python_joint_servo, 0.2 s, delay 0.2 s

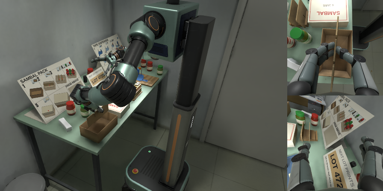R joints 23 3 59 74 -70 -28, 609 -59 187, 32 88 -35, 89 -16 42, 126, tips 0 -75 146, 12 74 147, -12 74 147. L joints -36 62 110 91 -54 2, 299 317 144, 9 -57 -81, -100 -8 -5, 0, tips 0 8 144, 12 -7 146, -12 -7 146. Torso joints 836. Base. Camera -349 1011 847, 39 -75 -54, -87 -49 6
right.servo_j([0.405, 0.055, 1.023, 1.298, -1.218, -0.497])
right.gripper.move(0.126)
right.move_thumb(0.000, -0.075, 0.146)
right.move_index(0.012, 0.074, 0.147)
right.move_middle(-0.012, 0.074, 0.147)
left.servo_j([-0.622, 1.076, 1.916, 1.592, -0.944, 0.040])
left.gripper.move(0.000)
left.move_thumb(0.000, 0.008, 0.144)
left.move_index(0.012, -0.007, 0.146)
left.move_middle(-0.012, -0.007, 0.146)
torso.move(0.836)
base.move(0.000, 0.000, 0.000)

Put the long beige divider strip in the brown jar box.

right.servo_j([0.404, 0.055, 1.024, 1.299, -1.218, -0.497])
left.servo_j([-0.628, 1.057, 1.917, 1.561, -0.930, 0.043])
left.move_thumb(0.000, -0.012, 0.133)
left.move_index(0.012, 0.010, 0.138)
left.move_middle(-0.012, 0.010, 0.138)
